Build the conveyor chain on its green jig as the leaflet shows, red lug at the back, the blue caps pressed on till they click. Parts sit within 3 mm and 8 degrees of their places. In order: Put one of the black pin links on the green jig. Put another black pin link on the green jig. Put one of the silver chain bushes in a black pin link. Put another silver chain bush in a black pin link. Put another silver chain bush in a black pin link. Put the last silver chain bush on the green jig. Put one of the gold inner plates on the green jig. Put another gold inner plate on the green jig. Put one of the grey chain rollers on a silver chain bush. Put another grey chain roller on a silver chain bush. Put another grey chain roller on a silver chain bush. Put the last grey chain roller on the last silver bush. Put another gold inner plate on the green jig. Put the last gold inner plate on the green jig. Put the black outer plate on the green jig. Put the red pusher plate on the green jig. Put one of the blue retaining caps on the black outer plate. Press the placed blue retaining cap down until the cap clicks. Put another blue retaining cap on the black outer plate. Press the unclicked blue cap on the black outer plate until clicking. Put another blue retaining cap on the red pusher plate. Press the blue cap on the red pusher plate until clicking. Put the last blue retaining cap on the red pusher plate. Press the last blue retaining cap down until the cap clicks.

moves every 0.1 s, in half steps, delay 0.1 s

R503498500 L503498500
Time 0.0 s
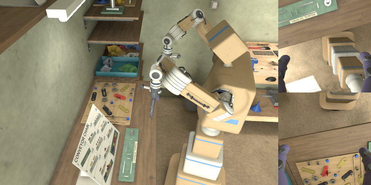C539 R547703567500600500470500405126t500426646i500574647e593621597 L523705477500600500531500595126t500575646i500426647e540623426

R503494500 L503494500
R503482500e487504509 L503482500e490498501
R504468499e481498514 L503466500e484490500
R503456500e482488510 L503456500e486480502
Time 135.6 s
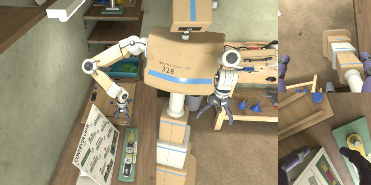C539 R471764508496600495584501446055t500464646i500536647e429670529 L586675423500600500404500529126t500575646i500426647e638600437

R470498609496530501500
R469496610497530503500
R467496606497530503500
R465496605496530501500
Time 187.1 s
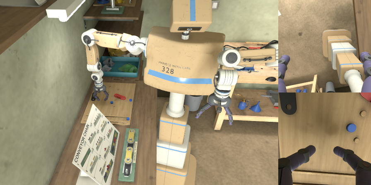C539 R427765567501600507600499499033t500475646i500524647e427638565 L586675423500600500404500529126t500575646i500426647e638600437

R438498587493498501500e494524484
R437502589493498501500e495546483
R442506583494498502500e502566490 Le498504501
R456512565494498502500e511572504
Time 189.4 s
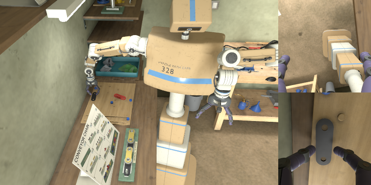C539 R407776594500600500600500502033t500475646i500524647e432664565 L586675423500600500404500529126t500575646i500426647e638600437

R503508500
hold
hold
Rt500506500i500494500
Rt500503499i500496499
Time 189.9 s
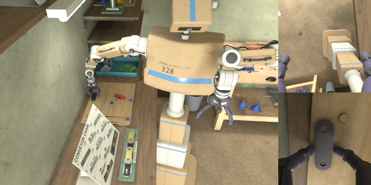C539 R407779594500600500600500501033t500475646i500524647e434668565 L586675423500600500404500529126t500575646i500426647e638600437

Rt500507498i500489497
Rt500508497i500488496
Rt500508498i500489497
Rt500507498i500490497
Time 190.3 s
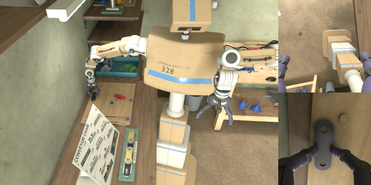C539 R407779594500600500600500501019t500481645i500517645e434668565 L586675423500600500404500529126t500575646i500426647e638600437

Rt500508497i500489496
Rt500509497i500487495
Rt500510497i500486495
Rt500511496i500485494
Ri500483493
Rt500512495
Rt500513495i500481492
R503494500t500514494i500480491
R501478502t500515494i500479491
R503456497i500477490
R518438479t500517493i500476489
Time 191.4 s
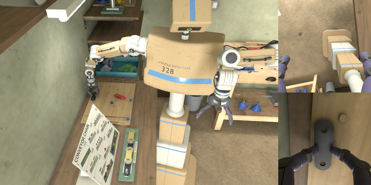C539 R407776594500600500600500502019t500481645i500517646e431662564 L586675423500600500404500529126t500575646i500426647e638600437

R538432459500502500500
R558448436t500518492i500474487
R571474420
R572490416t500520491i500472486
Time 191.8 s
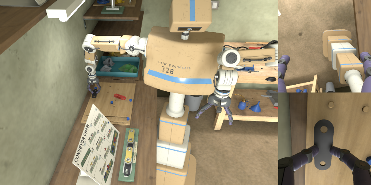C539 R416765583499600500600501500019t500482645i500517646e426642562 L586675423500600500404500529126t500575646i500426647e638600437

R569496415500502497500i500471485
R571498414t500521490i500470484
R571498414
R569496418
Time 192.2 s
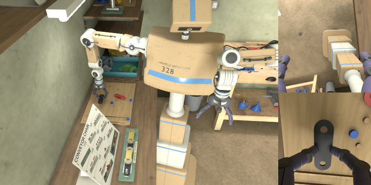C539 R431764564500600500600500499019t500482645i500517646e426638561 L586675423500600500404500529126t500575646i500426647e638600437

R571496417499502498500
R571498414
R571498417500502500500
R569498418
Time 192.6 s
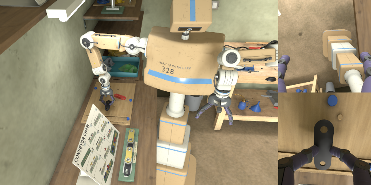C539 R446764545500600500600500499019t500482645i500517646e425644558 L586675423500600500404500529126t500575646i500426647e638600437

R568498417500502500500
R567498415
R567496412
R559496409500502500500
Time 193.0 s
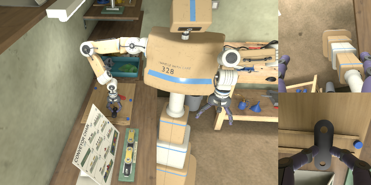C539 R460764526500600500600500497019t500482645i500517646e425658549 L586675423500600500404500529126t500575646i500426647e638600437

R552498404
R542498402
R536498399e527544394
R528498398501502502500
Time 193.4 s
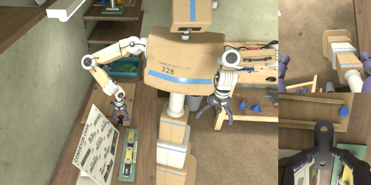C539 R471764505500600499600500497019t500482645i500517646e430671529 L586675423500600500404500529126t500575646i500426647e638600437

R523496395
R521496394500502500500
R521496397500502500500e538504413
R521496397e543494409
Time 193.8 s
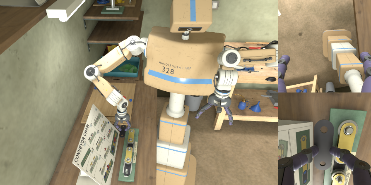C539 R475764484500600500600500495019t500482645i500517646e435674514 L586675423500600500404500529126t500575646i500426647e638600437

R520496395500502500500e549486410
R518496394e554486416
R518496396
R518496402498502501500
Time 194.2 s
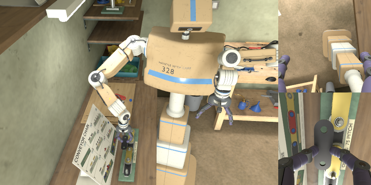C539 R479764458501600501600499494019t500482645i500517646e449672492 L586675423500600500404500529126t500575646i500426647e638599437

R517496408
R517496419
R513496430
R509500447
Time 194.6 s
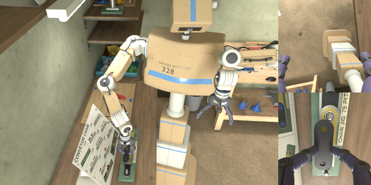C539 R482764440501600501600499493019t500481645i500517646e460670482 L586675423500600500404500529126t500575646i500426647e638599437

R507502457
R505504472498502501500
R502504485
hold
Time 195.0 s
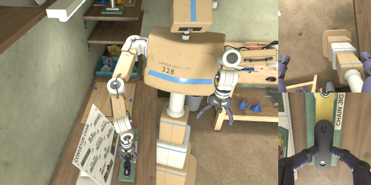C539 R484766430500600501600500493019t500481645i500517646e473669475 L587675423500600500404500529126t500575646i500426647e638599437

hold
hold
hold
hold
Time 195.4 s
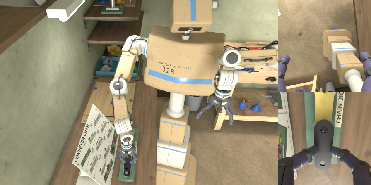C539 R484766429500600500600500493019t500481645i500517646e475669474 L586675423500600500404500529126t500575646i500426647e638599437

R498496507
R498494510
hold
hold
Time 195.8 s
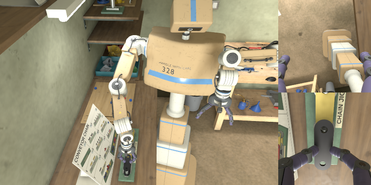C539 R484766429500600500600500492019t500481645i500517646e474669475 L587675423500600500404500529126t500575646i500426647e638599437

hold
R501502504
R501508504500498500500
R501506504
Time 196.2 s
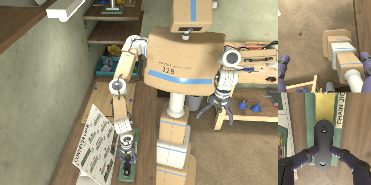C539 R484767429500600500600500493019t500481645i500517646e474670475 L586675423500600500404500529126t500575646i500426647e638599437

R501504504
R501506504
R500508506
R500508506
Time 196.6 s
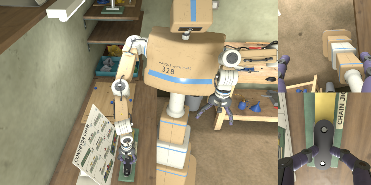C539 R484770429500600501600500493019t500482645i500517646e478671474 L586675423500600500404500529126t500575646i500426647e638599437

R500506506
R501502507
R501498507498500501500
hold
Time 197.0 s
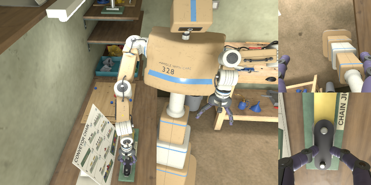C539 R484772429500600500600500493019t500482645i500517646e480672474 L587675423500600500404500529126t500575646i500426647e638599437

R500494506
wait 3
R502494506
hold
hold
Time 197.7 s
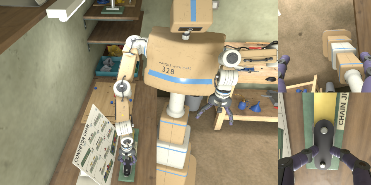C539 R484771429500600500600500493019t500481645i500517646e480672474 L586675423500600500404500529126t500575646i500426647e638599437

hold
R501496507t500519491i500473486
Rt500509496i500486494
R501494507t500498500i500502500
Rt500494501i500508501
Rt500493501i500509501
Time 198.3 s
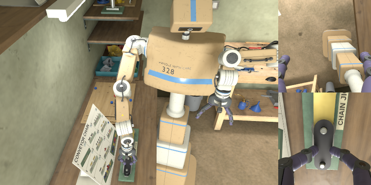C539 R484771429500600500600500493020t500481645i500517645e479672474 L586675423500600500404500529126t500575646i500426647e638599437

Ri500507501
Rt500498500
hold
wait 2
R499476511502498499500
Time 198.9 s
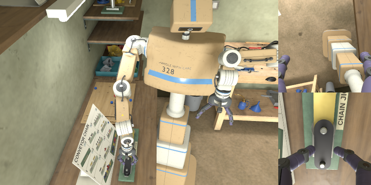C539 R484771429500600500600500493034t500475646i500525647e479672474 L587675423500600500404500529126t500575646i500426647e638599437

R497458524500496497500t500505500i500495500
R492462555499490496500
R489476587499482496500t500505500i500495500e397512558
R485486604500480494500i500497499
